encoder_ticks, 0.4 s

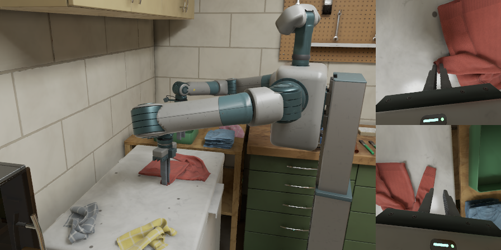R joints 74 34 -77 96 -103 95 65, 631 -179 101, 0 0 -100, -9 -100 0, 31. L joints 85 35 -108 108 -101 72 74, 548 159 14, 0 1 -100, -4 -100 -1, 10. Torso joints 768. Base. Camera -35 1243 665, 38 -87 -30, -91 -40 1
2890,2435,1175,3142,876,3134,2789,31,3013,2443,814,3281,894,2862,2889,10,768,0,0,2048

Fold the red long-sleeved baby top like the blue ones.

2891,2435,1175,3142,876,3134,2789,31,3011,2443,813,3281,892,2861,2890,10,768,0,0,2048
